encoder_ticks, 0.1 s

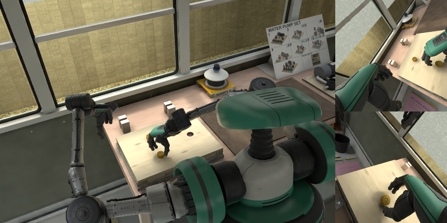R joints 111 0 -91 97 65 -74 73, 421 204 87, 0 0 -100, 86 51 0, 44, tips 14 18 124, 24 78 126, 6 75 125, -10 41 62, -21 39 57. L joints 63 82 -17 102 99 -89 -9, 470 391 229, 0 0 -100, -87 49 0, 70, tips 15 -4 124, 21 -89 126, 4 -90 125, -13 -90 122, -28 -92 108. Torso joints 189. Base. Camera -434 434 950, 76 -24 -60, -34 -94 -6
3312,2045,1010,3157,2786,1202,2874,44,14,18,124,24,78,126,6,75,125,-10,41,62,-21,39,57,2759,2977,1860,3211,3175,1039,1944,70,15,-4,124,21,-89,126,4,-90,125,-13,-90,122,-28,-92,108,189,0,0,2048

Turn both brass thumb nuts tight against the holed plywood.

3312,2046,1010,3157,2786,1202,2874,44,15,17,124,24,77,126,6,76,125,-10,41,64,-21,39,59,2759,2977,1860,3211,3175,1039,1944,71,15,-4,124,21,-89,126,4,-90,126,-13,-90,122,-28,-92,108,189,0,0,2048
